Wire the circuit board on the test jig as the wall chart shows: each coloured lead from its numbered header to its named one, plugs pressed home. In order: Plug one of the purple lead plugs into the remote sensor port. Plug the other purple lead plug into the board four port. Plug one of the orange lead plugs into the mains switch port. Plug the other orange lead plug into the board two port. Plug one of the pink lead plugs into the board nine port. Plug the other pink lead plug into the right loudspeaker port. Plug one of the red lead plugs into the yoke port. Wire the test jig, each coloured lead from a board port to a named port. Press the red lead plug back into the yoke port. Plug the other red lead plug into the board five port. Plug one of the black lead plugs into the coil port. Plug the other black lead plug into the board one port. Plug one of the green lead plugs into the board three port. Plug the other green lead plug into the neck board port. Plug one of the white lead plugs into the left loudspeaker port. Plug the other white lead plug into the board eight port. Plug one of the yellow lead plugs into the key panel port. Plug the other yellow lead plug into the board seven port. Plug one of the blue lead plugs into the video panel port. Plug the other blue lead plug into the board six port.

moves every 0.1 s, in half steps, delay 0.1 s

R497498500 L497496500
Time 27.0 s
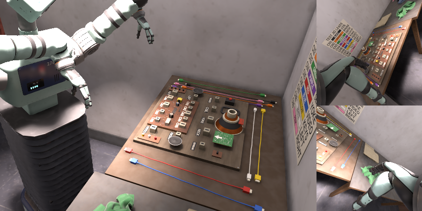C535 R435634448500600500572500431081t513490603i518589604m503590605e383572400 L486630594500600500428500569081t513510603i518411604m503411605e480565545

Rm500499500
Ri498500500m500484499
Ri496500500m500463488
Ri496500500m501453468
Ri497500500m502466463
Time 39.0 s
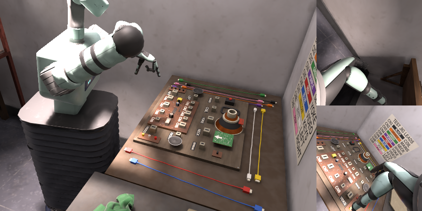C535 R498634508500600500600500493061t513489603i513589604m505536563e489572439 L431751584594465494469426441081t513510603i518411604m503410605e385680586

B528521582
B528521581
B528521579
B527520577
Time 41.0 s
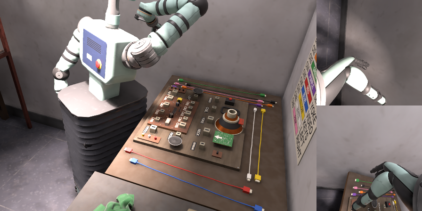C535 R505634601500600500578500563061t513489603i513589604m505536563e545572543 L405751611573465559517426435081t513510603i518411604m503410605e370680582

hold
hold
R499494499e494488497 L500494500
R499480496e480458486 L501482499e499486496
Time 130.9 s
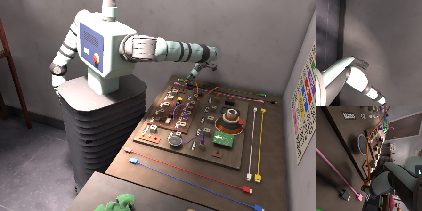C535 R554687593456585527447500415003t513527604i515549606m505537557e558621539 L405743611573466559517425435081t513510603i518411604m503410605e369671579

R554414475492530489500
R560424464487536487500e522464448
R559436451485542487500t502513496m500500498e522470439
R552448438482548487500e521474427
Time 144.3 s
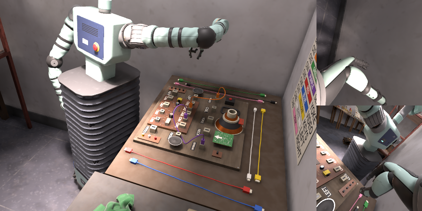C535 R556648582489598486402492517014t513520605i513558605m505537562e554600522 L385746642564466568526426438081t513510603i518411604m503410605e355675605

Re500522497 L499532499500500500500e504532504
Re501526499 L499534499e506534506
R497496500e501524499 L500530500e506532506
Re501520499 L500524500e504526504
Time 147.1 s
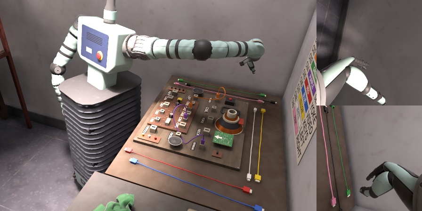C535 R638661565547588500502499600013t513522605i513557606m505537562e553613517 L386757642564466568526426438081t513510603i518411604m503410605e357686607

R564592491496542479500
R548600495495536483500e524546536
R528588498496524487500e519542531
R511568500497512491500e510532521
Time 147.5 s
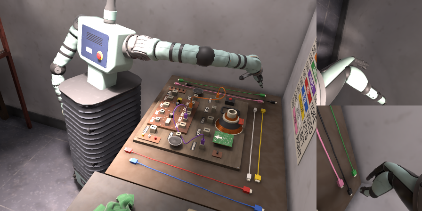C535 R651681562555582483530500595013t513522605i513557606m505537562e557623524 L386757642564466568526426438081t513510603i518411604m503410605e357686607

R503542500e505524514
R499518501499502499500e503512509
R497506500e501506504
Re501506501
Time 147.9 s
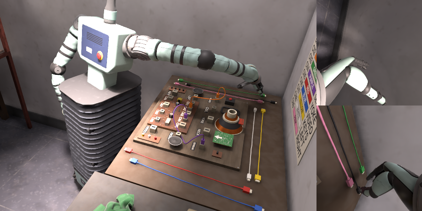C535 R652690562556580480534500594013t513522605i513557606m505537562e558626526 L386757642564466568526426438081t513510603i518411604m503410605e357686607

hold
hold
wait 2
R496494501
hold
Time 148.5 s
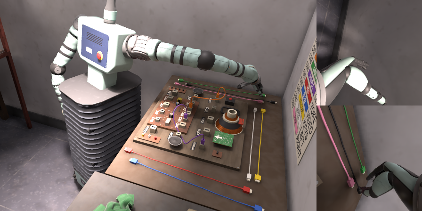C535 R653690562556580480534500594013t513522605i513557606m505537562e558626526 L386757642564466568526426438081t513510603i518411604m503410605e357686607

hold
hold
R497520497499504499500
R496546496500506497500
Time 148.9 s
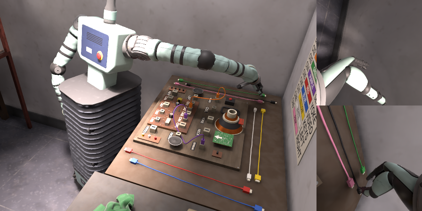C535 R652692562556580479535500594013t513522605i513557606m505537562e558627526 L386757642564466568526426438081t513510603i518411604m503410605e357686607

R496548496501504499500
R497540497500502500500
R497526500
R497510500
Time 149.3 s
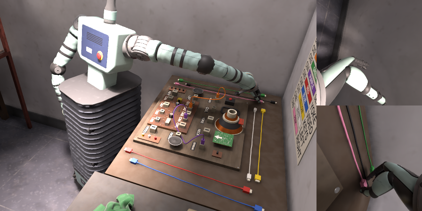C535 R652701561556580478537500593013t513522605i513557606m505537562e559632527 L386757642564466568526426438081t513510603i518411604m503410605e357686607

R497502500
hold
hold
Rt500505500i501494500
hold
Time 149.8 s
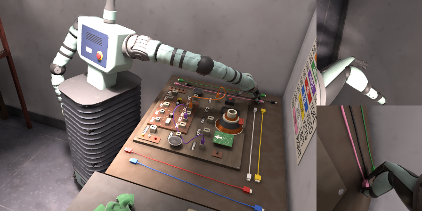C535 R652702561556580478537500593013t513522605i512558606m505537562e559634528 L386758642564466568526426438081t513510603i518411604m503410605e357686607

Rt500505500i501493500
Rt501505500i501492500
R499500499t501505500i501492499
Rt500505500i501490499
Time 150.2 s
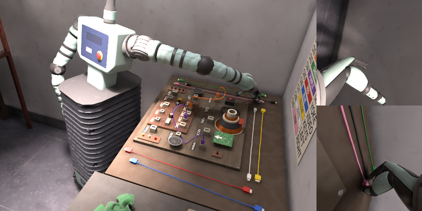C535 R652702562556580478537500593005t512527605i513553607m505537562e559634528 L386758642564466568526425438081t513510603i518411604m503410605e357686607

Rt500503499i501491498
Rt501508497i502487495m500500498
Rt502513495i503482493m500500497
Rt502514495
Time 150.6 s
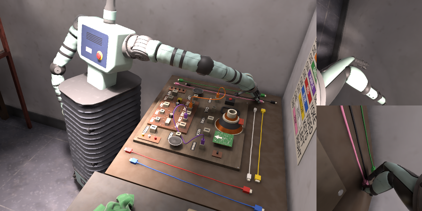C535 R652702562556580478537499593003t512528605i513551606m505537561e559634528 L386758642564466568526426438081t513510603i518411604m503410605e357686607

R499494499t502514495i503482494m500500497
R499486499
R496466501t501512497i503485495m500500497
R489442506t501508498i502490497
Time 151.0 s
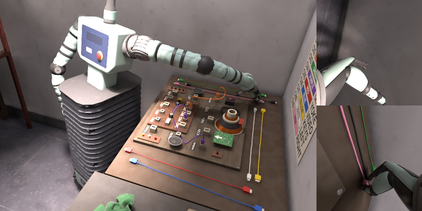C535 R652701561556580478537500593003t513528604i513550606m506537558e559631527 L386757642564466568526426438081t513510603i518411604m503410605e357686607

R473424512500494503500i501492497m500500497
R454416522503488509500t501510497i501490497
R440414530504484513500t501511496i501489496m500500498
R432414536504482513500t501512496i502487496m500501498
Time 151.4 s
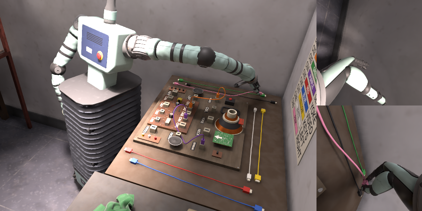C535 R645685565554582482532500595004t513527605i513550606m506537555e555616521 L386757642564466568526426438081t513510603i518411604m503410605e357686607

R425420537504480516500t502513496i503485495
R416428537503478517500t502515495i503484494
R408442537504476518500
R401456535503474520500
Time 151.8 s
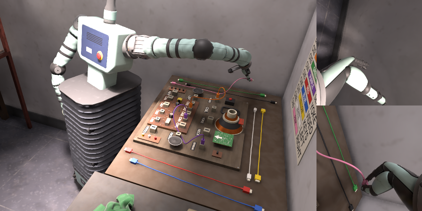C535 R628669573548588492517500599004t513527604i514549606m506538553e549606513 L386757642564466568526426438081t513510603i518411604m503410605e357686607

R396464534501472521500
R395472530501470524500
R391478523501468524500
R389486515498468524500
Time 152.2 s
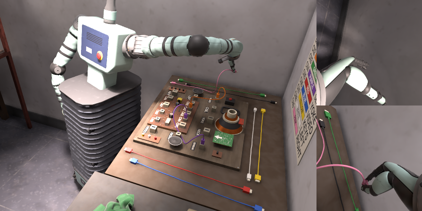C535 R606663580534594501496501600004t513527604i514549606m506538553e543601508 L386757642564466568526426438081t513510603i518411604m503410605e357686607

R390492507497468523500
R388496497495468524500
R398496490495470524500
R415496488495474521500
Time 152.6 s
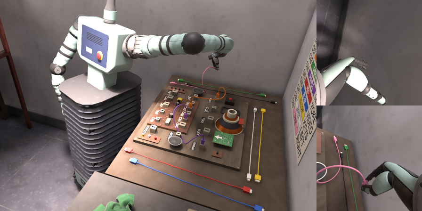C535 R581662581518598504473501596004t513527604i514549606m506538553e537598504 L386757642564466568526426438081t513510603i518411604m503410605e357686607

R438498488496480515500
R465498492497488508500
R483496497499494504500
Rt503511497i501489496
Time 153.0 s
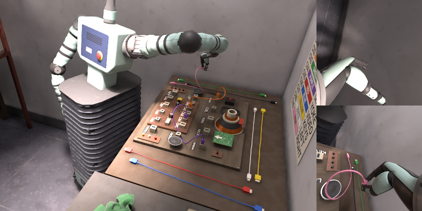C535 R570662578509600503462500592004t513527604i514549606m506538553e535597502 L386757642564466568526426438081t513510603i518411604m503410605e357686607

Rt502507498i500492497
Rt502508498m500499501
Ri501492498
R499498501
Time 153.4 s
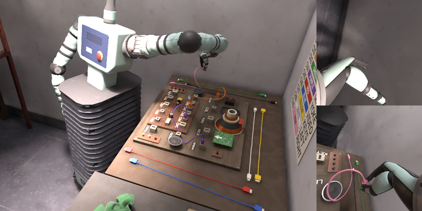C535 R570662578508600503461500592004t514527605i513550606m506538553e535597502 L386757642564466568526426438081t513510603i518411604m503410605e357686607

L499494501
R499498501e506498500 L499488501e500490500
Re508492500 L499482501501500499500e501484499
R497498500e510484502 L500476500e500480497
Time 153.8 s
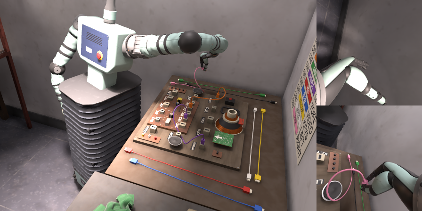C535 R570662579508600503461500592004t514527605i513550607m506537554e536596502 L386756642564465568526426438081t513510603i518411604m503410605e357684607

R497500500499500501500e511482503 L500472500e496474496
Re513478504 L499466501e496468496
Re511474503 L497464500e494464494
Rt501509498i502490497m500500501e510474504 L499462499e494462494
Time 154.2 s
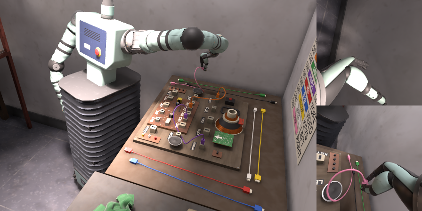C535 R570662578507600503461500592004t514527605i513550607m506537554e538591503 L386749642564465568525426438081t513510603i518411604m503410605e355677606

Re511474506 L500460500e493462493
Rt500509497e511474506 L499458501e492460494
Rt500511496i501488496m500501499e511476506 L499458501e492460494
Rt501512496i502487495e510476507 L497458500e492460494
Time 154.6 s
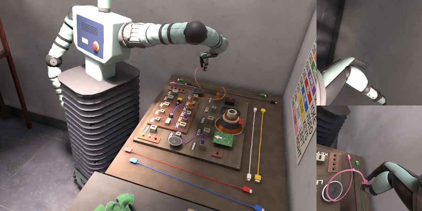C535 R570662578507600503461500592004t513527605i514550607m506537555e541586504 L386740642564465568525426438081t513510603i518411604m503410605e353668604

Rt501513496i502486495e510476507 L497460500e494462494
Rt502515495i503485494m500500499e510476507 L499464501e499464496
Rt502514496i502486495e508478506 L499466501e500468497
R499496501t501512497i501487496e507482504 L500470500e499472499
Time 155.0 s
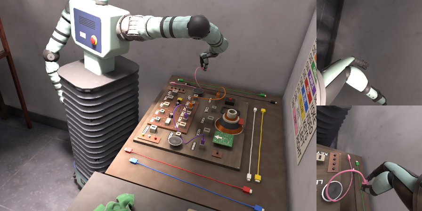C535 R570662578507600503461500592004t513527604i514550606m506538553e543581506 L386732642564465568525426438081t513510603i518411604m503410605e352660603

Rt501508498i500492498e504486504 L500476500e499476499
Rm500500501e503490503 L499482501e497482497
R499494501 L499486501e497486497
R499494501 Le497492500
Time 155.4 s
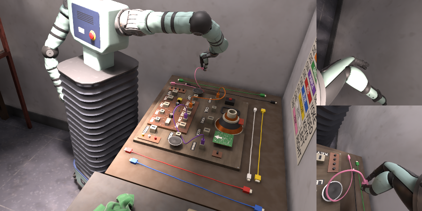C535 R570663578507600503461500592004t513527605i513550607m506538553e544578507 L386727642564465568525426438081t513510603i518411604m503410605e352656603

hold
L499498501
hold
hold
R486494497499494501500
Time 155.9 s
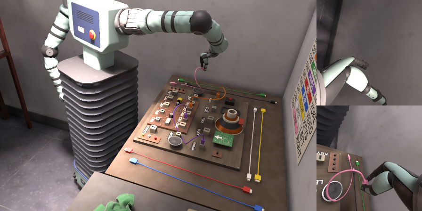C535 R570662578508600503461500592004t513527605i513550607m506538554e544578507 L386727642564465568525426438081t513510603i518411604m503410605e352656603

R469494488497488506500
R445494475494482511500
R424496462493476515500
R417498452490472518500t501509497i502489496
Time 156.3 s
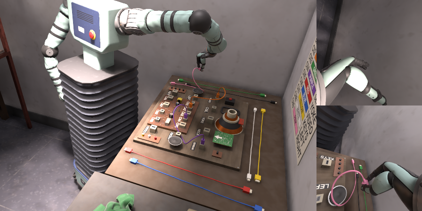C535 R561662574502600500452500587004t513527605i513550607m506538554e542576504 L386727642564465568525426438081t513510603i518411604m503410605e352656603

R417500444487472518500t501511497i502488496
R420498435486472517500t501512496i502487496m500500499
R423496432486472517500t501514495i502486495
R427496428486472517500t501515495i502485495
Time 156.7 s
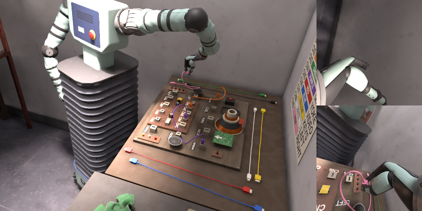C535 R542662560490599491434501575004t513527605i513550606m506538553e537573499 L385727642564465568525426438081t513510603i518411604m503410605e352656603

R432496424484472515500t501515495i503484494
R436498420483474514500 L499498501499500501500
R439498417484474513500
R443500416483474511500
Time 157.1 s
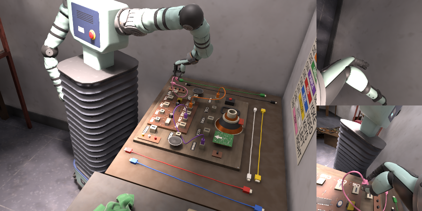C535 R529662545484596479422501562003t513528604i514550606m506538553e533570496 L385727642564465568526426438081t513510603i518411604m503410605e352655603

R447506414483474511500
R450520414483476511500
R456536420483476508500
R466558436484478507500
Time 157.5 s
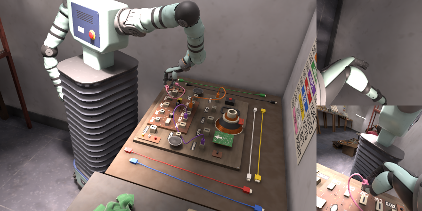C535 R516666523482591463411500545003t513528604i514550606m506538553e530568494 L385727642564466568526426438081t513510603i518411604m503410605e352655603

R477576453487484504500
R488572470491488503500
R495554486
R497532497497498500500
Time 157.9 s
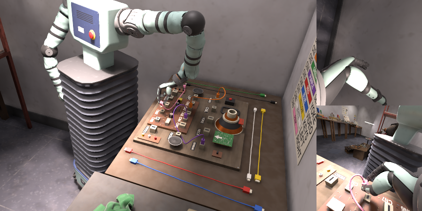C535 R511681513483588455406500535003t512528604i514550606m506538553e538580498 L385727642564466568526426438081t513510603i518411604m503410605e352655603

R497516500
Rt503513496i501486495
Rt503509498i501491497
R500496503t502507498i501492497
